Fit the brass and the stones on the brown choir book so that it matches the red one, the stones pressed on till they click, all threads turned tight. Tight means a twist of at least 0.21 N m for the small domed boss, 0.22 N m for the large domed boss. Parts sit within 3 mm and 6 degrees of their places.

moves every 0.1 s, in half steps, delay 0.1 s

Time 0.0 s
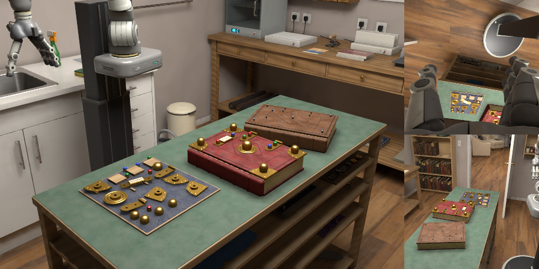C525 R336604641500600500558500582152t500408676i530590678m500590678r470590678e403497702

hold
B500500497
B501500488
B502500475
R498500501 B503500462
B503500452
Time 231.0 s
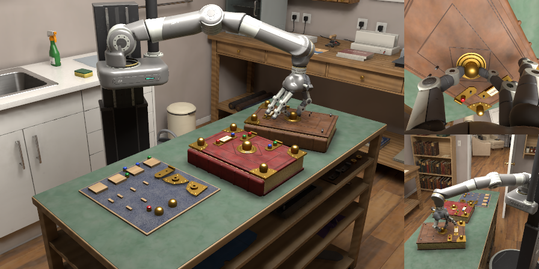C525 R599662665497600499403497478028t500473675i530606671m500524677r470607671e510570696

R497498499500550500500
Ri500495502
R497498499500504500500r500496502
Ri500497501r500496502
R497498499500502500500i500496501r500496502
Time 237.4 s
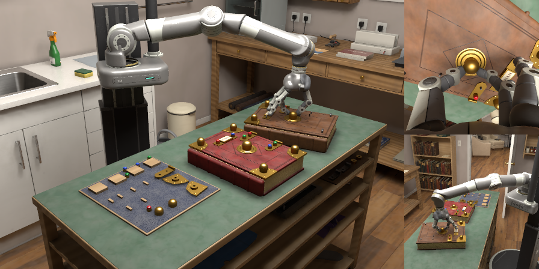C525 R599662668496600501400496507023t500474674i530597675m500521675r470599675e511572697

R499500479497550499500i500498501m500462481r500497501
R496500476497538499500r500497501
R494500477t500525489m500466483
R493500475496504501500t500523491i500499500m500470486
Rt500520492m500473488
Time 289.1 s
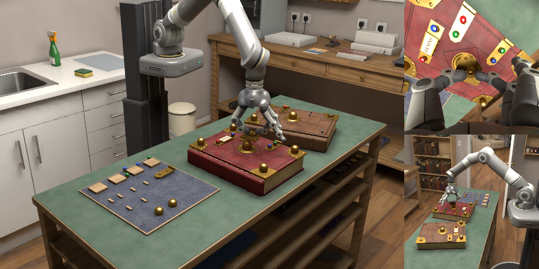C525 R549654594503600500599497484016t500478659i530595676m500517660r470608670e510532669

R600488547500432500500
R598488548500430500500
R598490548500430500500
R600490547500430500500
R600490547500430500500
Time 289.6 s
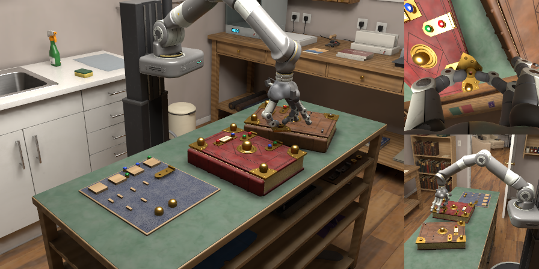C525 R577651607502600501587498549016t500478659i530595676m500517660r470608670e517536672

R600490547498430501500
R600490547498430501500
R600492549498430501500
R598500548498430501500
R595512546499432498500
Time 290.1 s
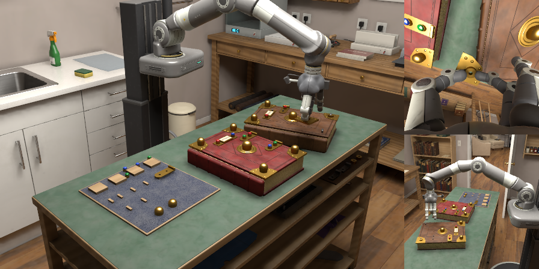C525 R604649620499600501537500593016t500478659i530595676m500517660r470608670e528546675

R583530540499442498500
R564546530497454499500
R540550517499472498500
R517542507499488498500
R504522501
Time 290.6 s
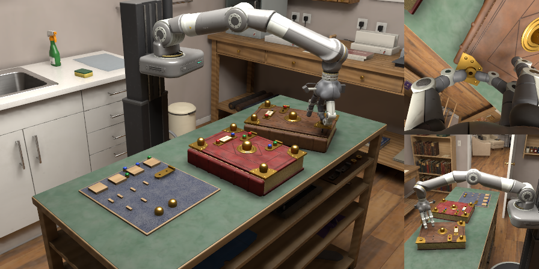C525 R622659628499600500495500600016t500478659i530595676m500517660r470608670e539564677

hold
R500498500500500500500
hold
hold
Rt500512493i500508496r500504497
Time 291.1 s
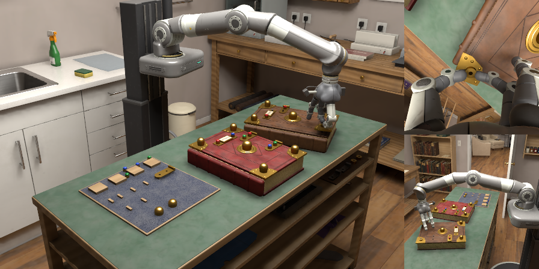C525 R622661628500600500494500600016t500478659i530595676m500517660r470608670e540567677

Ri500511495
Ri500511494r500505496
Ri500510494r500507495
Ri500510493r500508494
Ri500510493r500507494
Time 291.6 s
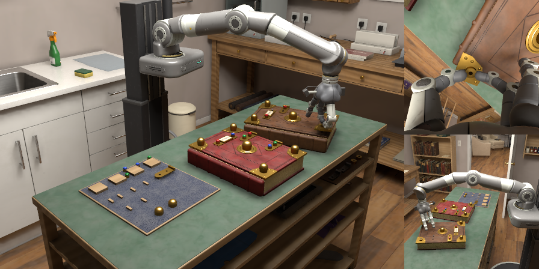C525 R622661628500600500494500600016t500478659i530608669m500517660r470616665e540567677

Ri500510493
Ri500509493r500504497
hold
hold
R498500501502512499500
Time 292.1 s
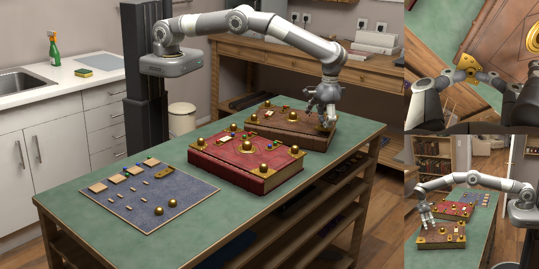C525 R622661628500600500494500600016t500478659i530621659m500517660r470619662e540567677

R496502499502524499500
R496504499502518499500
R498506501
R500508500
R500512500
